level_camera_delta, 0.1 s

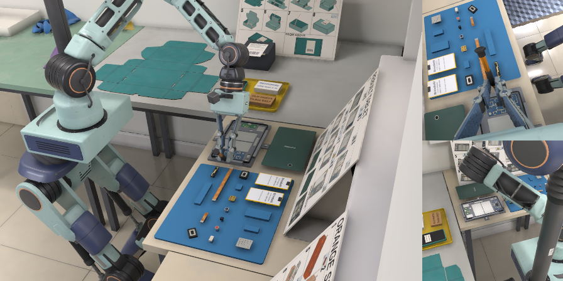R -22 810 1098, -15 91 -39, -93 0 37, 13. Base. Camera 1642, -4 57 82, 100 8 0

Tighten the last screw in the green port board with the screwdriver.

R501498504509500497497 B500500500
